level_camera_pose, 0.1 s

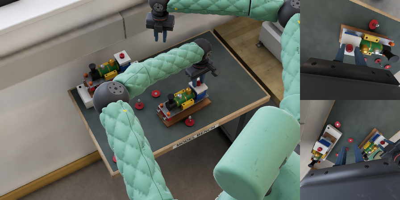R -5 1251 1227, 0 100 0, 98 0 -19, 23. L 155 1403 1103, 0 100 -1, -84 0 -54, 29. Base. Camera 1552, -3 81 59, 100 4 0
R499813557500600500598500481023 L539851526500600499416500446029 B500500500

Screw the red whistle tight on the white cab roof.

L539850526500600500449500414029
